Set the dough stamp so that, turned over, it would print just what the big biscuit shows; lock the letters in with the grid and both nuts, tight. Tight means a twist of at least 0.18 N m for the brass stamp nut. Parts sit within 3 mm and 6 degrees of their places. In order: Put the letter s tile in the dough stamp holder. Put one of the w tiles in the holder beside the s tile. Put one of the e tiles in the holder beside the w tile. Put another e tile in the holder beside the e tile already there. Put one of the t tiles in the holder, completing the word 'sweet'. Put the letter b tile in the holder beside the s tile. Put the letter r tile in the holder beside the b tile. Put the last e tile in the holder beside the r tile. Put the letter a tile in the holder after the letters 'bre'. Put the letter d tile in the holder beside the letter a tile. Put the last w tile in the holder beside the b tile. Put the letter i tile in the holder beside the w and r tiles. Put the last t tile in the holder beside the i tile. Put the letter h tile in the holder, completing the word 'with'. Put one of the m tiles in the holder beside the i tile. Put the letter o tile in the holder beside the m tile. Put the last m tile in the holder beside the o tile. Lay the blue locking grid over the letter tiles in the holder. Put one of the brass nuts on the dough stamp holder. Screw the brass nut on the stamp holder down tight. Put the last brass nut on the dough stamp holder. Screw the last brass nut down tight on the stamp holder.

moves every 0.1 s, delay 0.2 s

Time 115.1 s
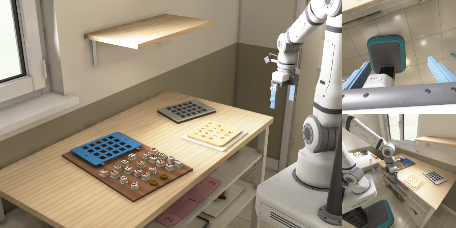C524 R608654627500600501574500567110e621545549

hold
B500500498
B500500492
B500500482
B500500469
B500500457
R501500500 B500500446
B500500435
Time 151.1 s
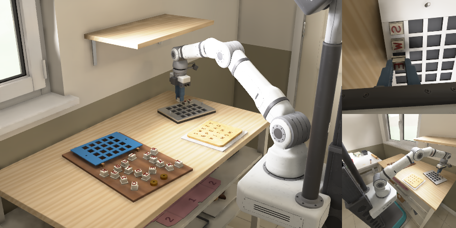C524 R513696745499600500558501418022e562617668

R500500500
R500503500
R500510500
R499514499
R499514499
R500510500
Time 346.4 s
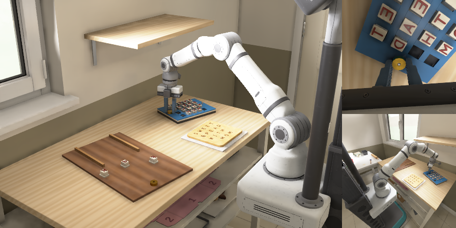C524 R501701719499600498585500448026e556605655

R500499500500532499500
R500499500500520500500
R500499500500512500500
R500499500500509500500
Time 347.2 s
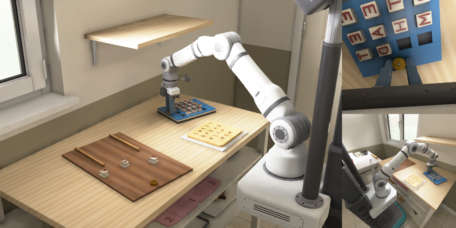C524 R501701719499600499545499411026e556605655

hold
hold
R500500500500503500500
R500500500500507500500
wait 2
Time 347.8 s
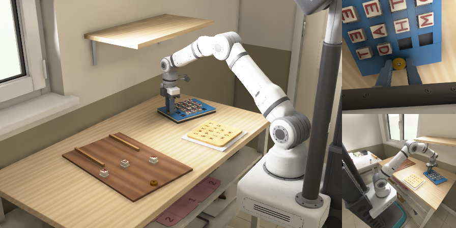C524 R501701719499600499546499411025e556605655

R500500500500502500500
hold
hold
R500500500500501500510
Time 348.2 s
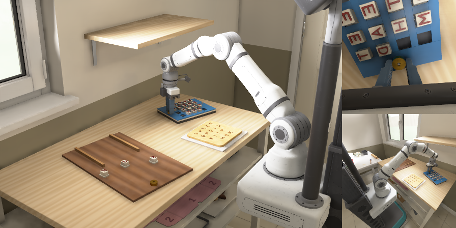C524 R501701719499600499542499409025e556605655

R500500500500501500506
hold
hold
R501498500
R501492500
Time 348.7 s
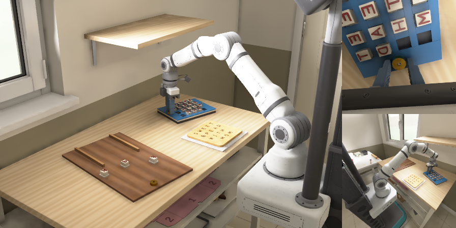C524 R501702719499600499542499409031e556605655

R500485498500499500500
R499484489500496500500
R498488478500491500500
R497490463500485500500
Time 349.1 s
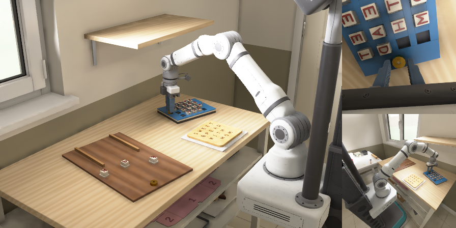C524 R501698719499600499542499409031e557603653

R496490451500480500500
R496491440500477501500
R496494435500475501500
R495497433500473500500
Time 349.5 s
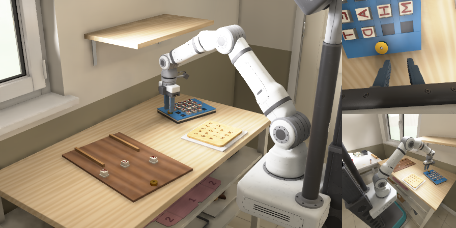C524 R499694703499600499561500421031e559592642

R495498433499473500500
R495499433499473500500
R495500434500473500500
R495500433500473500500
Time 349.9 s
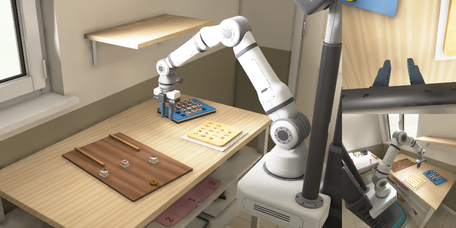C524 R497693675499600499586501449031e561583628

R495500433499473500500
R495500434499474500500
R495500434500474500500
R494500434500473501500
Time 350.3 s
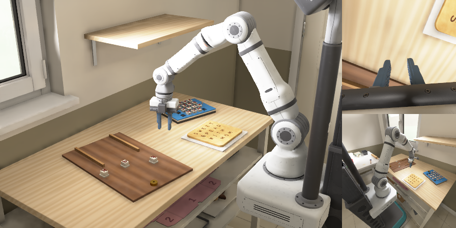C524 R495693648499600499599501485031e562578615

R495500433500473501500
R494500434500473500500
R495500433500474500500
R494501434499474500500
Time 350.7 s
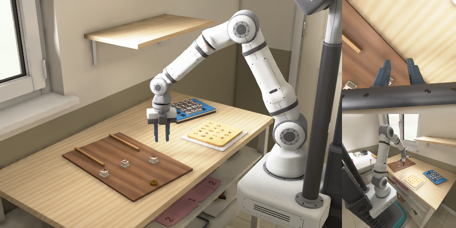C524 R492693621499600500597501523031e563576603

R495502434499474500500
R494505434500473500500
R494507435500474500500
R495509443500477500500
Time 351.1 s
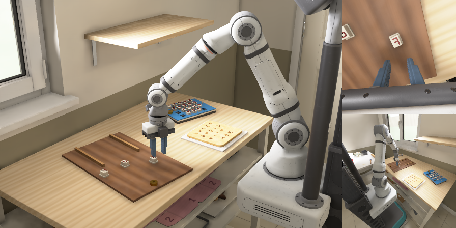C524 R490694594499600500582501557031e562576592

R496509455500482500500
R497508471500488500500
R498506483499493500500
hold
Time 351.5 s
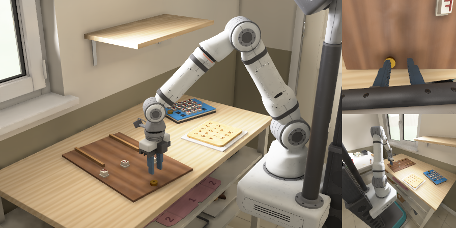C524 R488697572499600501561500579031e558579584

hold
hold
R499504500500500500503
R497509500
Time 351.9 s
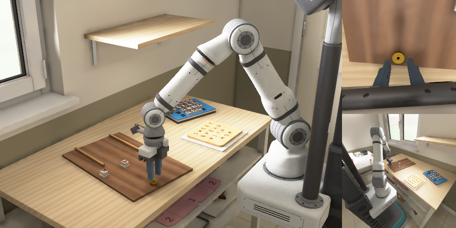C524 R488698569499600500558501581031e557579583

R497514500
R499515501
R501512500
R501507500
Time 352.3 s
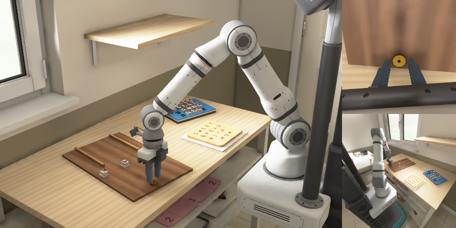C524 R487702569499600500558500582034e554581583

R500503500
hold
hold
hold
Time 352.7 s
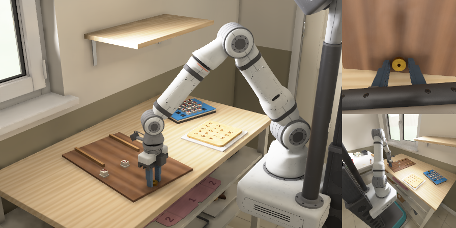C524 R487705570499600500558500581034e553582583

R500500500500500500466
hold
hold
hold
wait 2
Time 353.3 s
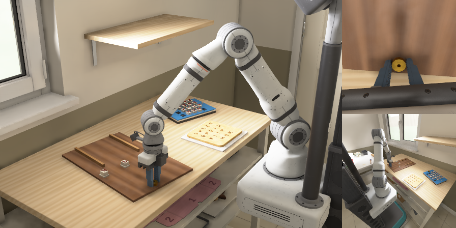C524 R487705570499600500558500581026e553582583

R500496500
R500491500
R500485500
R500481500
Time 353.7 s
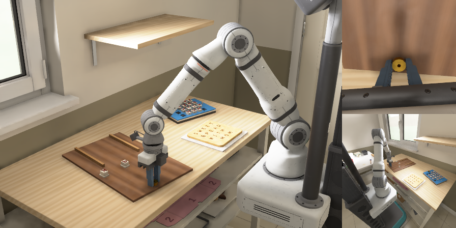C524 R487704570499600500558500581026e554582583

R502483505500498500500
R504488514500495500500
R508493528500491500500
R512493541500487500500
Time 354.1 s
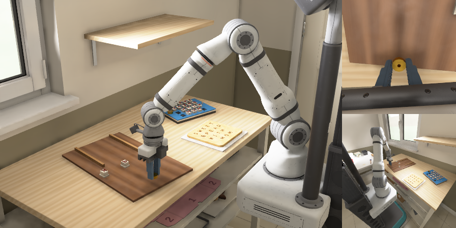C524 R488697572499600500555501583026e558579585

R516493551500484500500
R518493558500481500500
R518495561501480500500
R518496563501480500500
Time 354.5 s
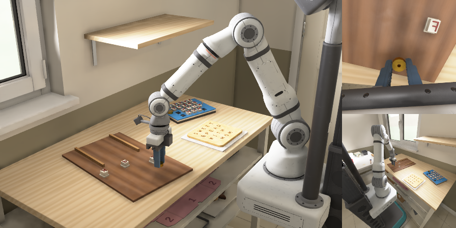C524 R493695591498600499536501593026e564575593

R518496562501480500500
R519496562500480499500
R519497563501479499500
R518497563501479500500
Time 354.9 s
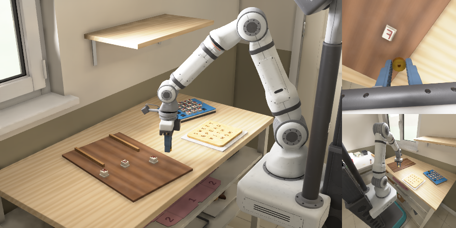C524 R501693617498600499509501600026e570573602

R518497563501480500500
R518497563501480500500
R518497563501479500500
R518497563500479500500
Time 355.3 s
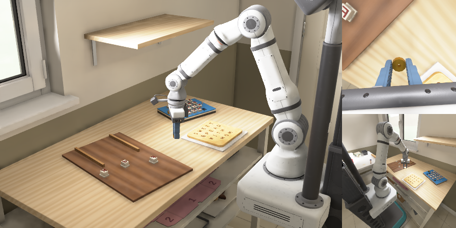C524 R509692642498600500480500598026e573573611

R518497563500480500500
R518498563501480499500
R518497563501480499500
R518497563501479500500
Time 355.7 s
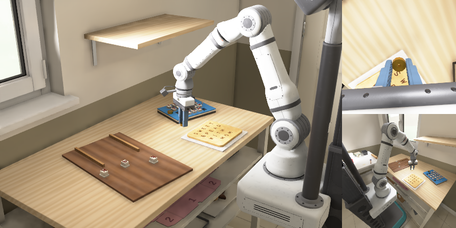C524 R517691667499600499453500588026e574575622

R518497564501479500500
R518498564501480500500
R518498563501480500500
R518498563501480500500
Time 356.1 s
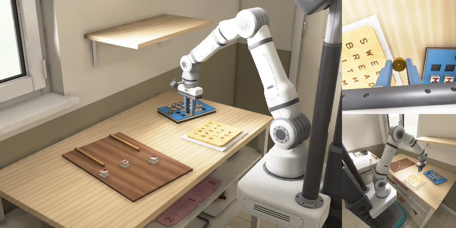C524 R524690693499600500430499571026e575580634

R518498563501479500500
R518498563501479500500
R518499563501480500500
R518500563501480500500
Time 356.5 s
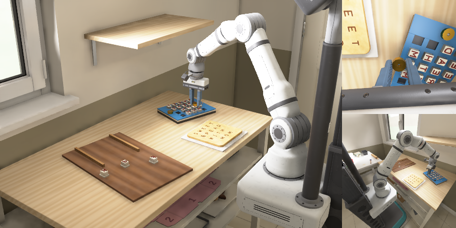C524 R532689719499600500412499548026e575588648

R516502557501481500500
R514503548501484500500
R510502534501489500500
R506501521500493500500
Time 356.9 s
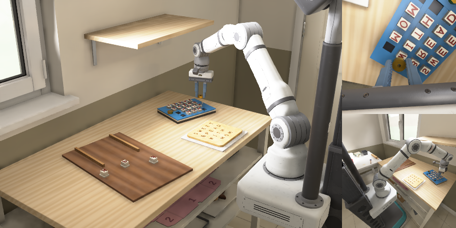C524 R539690742499600500403499523026e576599662

R503501510
R501500504500499500500
hold
hold
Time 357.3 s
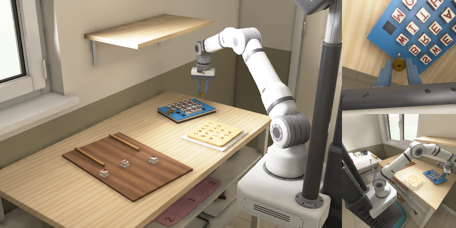C524 R541690748499600500401499517026e577604666

hold
R500506499
R500513499
R499518500
R499517501
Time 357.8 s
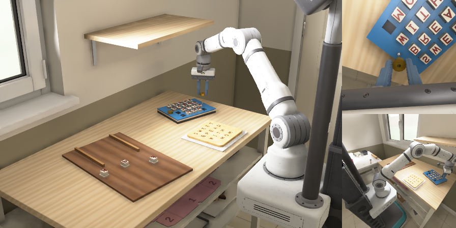C524 R541691748499600500401499517026e577604667

R500514500
R501510500
R500507500
R500506500
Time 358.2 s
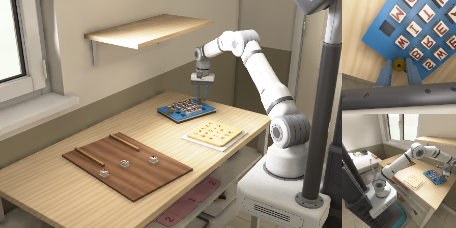C524 R541698748499600500401499517026e576606668

R500506499
R500506499
R500505500
hold
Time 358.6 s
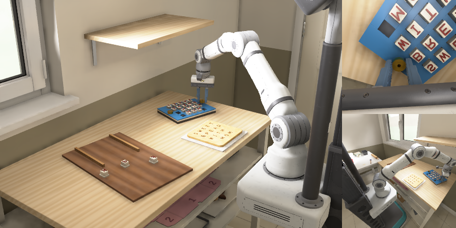C524 R541701748499600500401499517026e576607669

hold
R500501500500509500500
R500501500500519500500
R500501500500532500500
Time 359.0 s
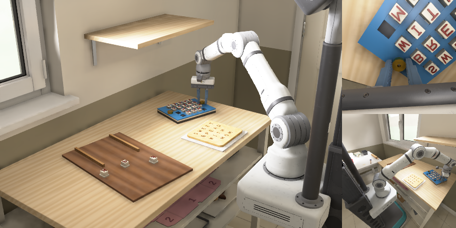C524 R541701748499600500402499521026e576607669

R500501500500542500500
R500501500501551500500
R500501500501555499500
R500501500500558499500
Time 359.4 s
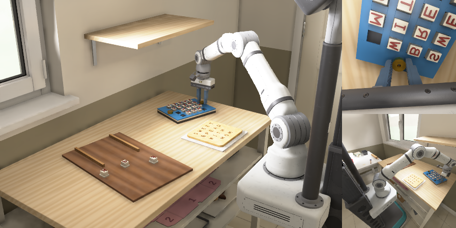C524 R541701748499600501427499569026e576607669

R500500500500558500500
R500500500500558500500
R500500500500558500500
R500500500500558500500
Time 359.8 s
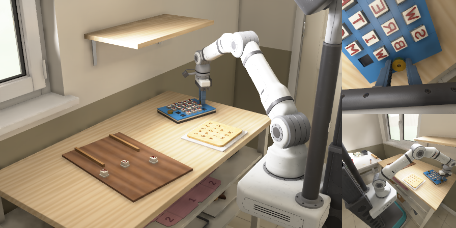C524 R541701748500600501499499600026e575607669

R500500500500558500500
R500500499501558499500
R500500499501558499500
R500500499501557499500
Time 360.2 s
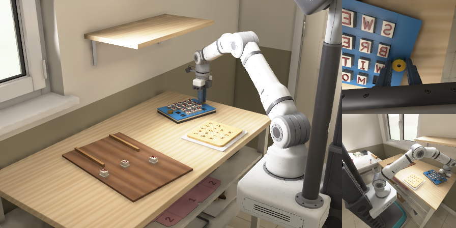C524 R541701748500600500572499569026e575608669

R500500499500557500500
R499500499500558500500
R499500499500558499500
R499500499500558499500
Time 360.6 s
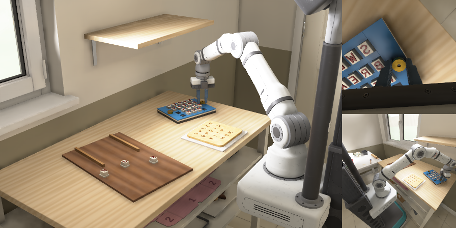C524 R541701748501600500600499496026e575608669

R499500499500558499500
R499500499500558500500
R499500499500556500500
R499500500500548499500
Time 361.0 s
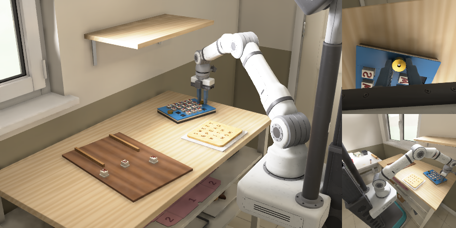C524 R541701748500600499565499424026e575608669

R499500500500539499500
R499500500500526500500
R499500500500515500500
R499500500500507500500
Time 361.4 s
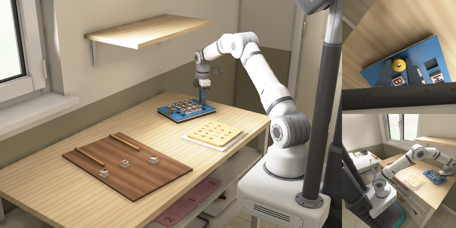C524 R541701748500600499515499401026e575608669

hold
hold
R499500500500499500510
R499500500500499500507
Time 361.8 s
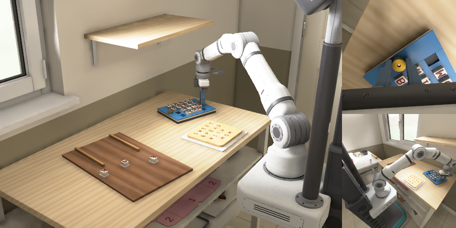C524 R541701748500600499509499400026e575608669

hold
hold
R500498500500498500500
R500494500500490500500
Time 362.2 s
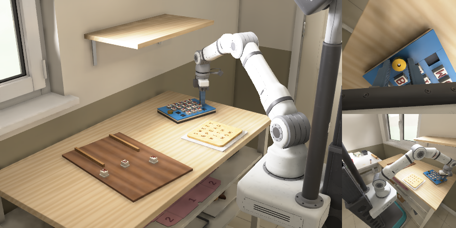C524 R541701748500600499509499400033e575608669

R500491500500481500500
R500492500500470501500
R500497500500462501500
R501500500500452500500
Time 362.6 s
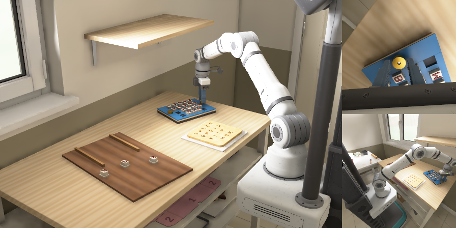C524 R541699748500600499533499406033e575607669

R501500500500445500500
R500500500499441500500
R500500500499441500500
R500500500499440500500
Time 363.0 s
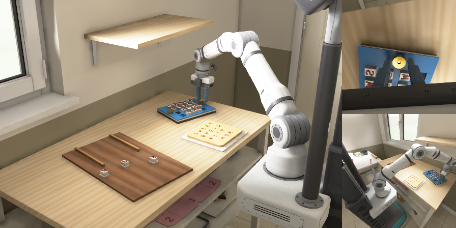C524 R541699748501600500588499452033e575607669

R500500499500440500500
R500500500500440500500
R500500500500441500500
R500499500499441500500
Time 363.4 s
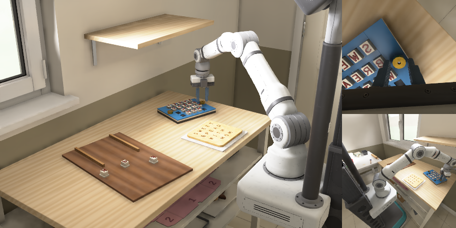C524 R541699748501600500594499533033e575607668

R501499500499440500500
R500500500499440501500
R500500500500440501500
R500500500500441500500
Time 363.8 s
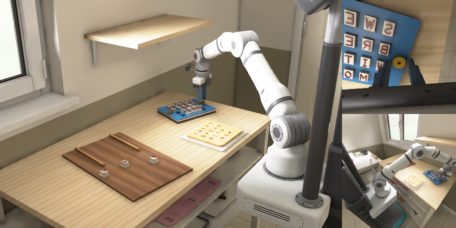C524 R541699748501600501538499592033e575607668

R500499500500441500500
R500500500499440500500
R500500500499442500500
R500500499500451500500
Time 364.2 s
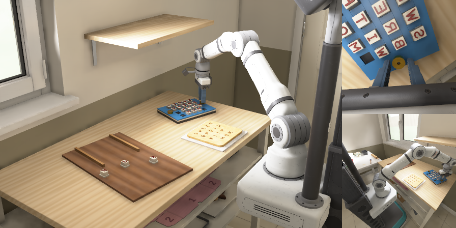C524 R541699748500600501457499590033e576607668

R500500500500461501500
R500504500500471501500
R500508500500479500500
R500507499500488500500
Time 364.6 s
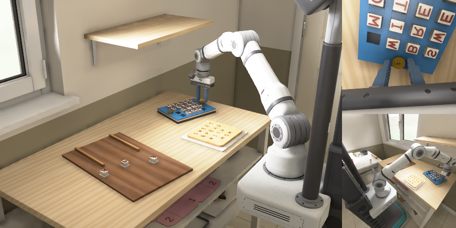C524 R541699748499600501414499551033e576607668

R500502500500495500500
hold
R500500500
hold
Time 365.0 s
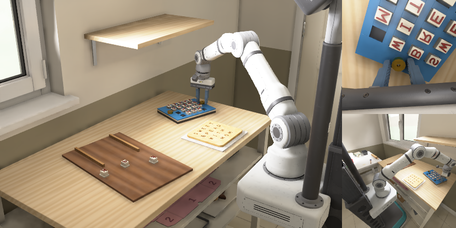C524 R541701748499600501409499542033e576607669

hold
R500500500500500500468
hold
hold
hold
